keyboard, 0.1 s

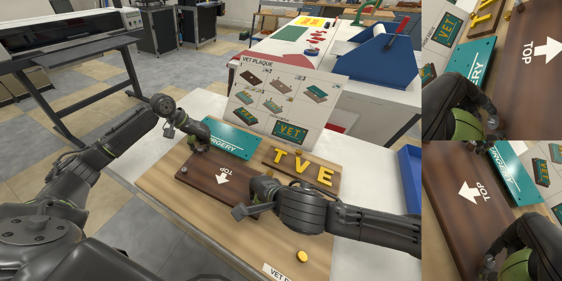R 127 481 230, 0 100 1, -12 -1 99, 4, tips 15 33 124, 16 60 125, 7 45 63, -10 43 56, -22 42 51. L -39 481 439, -1 100 0, -99 -1 -13, 12, tips 15 -28 125, 15 -67 125, 6 -44 75, -10 -40 66, -21 -39 59. Base. Camera 531, 0 70 71, 100 0 0

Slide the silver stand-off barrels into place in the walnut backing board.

R> x4 index 0 -1 -1 L> x6 thumb 0 -1 0 index 0 2 0
